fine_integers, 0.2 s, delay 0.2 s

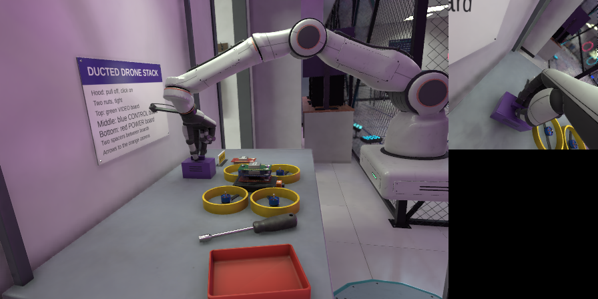R 779 -42 948, 0 -2 -100, -5 -100 2, 8, tips 21 50 177, 34 78 178, 9 79 178, -14 61 79, -31 59 72. Base. Camera 383 887 1215, 28 -93 -25, -96 -27 -8
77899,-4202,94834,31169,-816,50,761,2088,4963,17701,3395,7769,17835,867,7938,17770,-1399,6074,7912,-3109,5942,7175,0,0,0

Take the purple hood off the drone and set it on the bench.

77862,-4222,94846,31163,-811,7,1391,2084,4678,17723,3392,8057,17831,897,8199,17775,-1437,6047,7955,-3053,5940,7180,9,-18,0
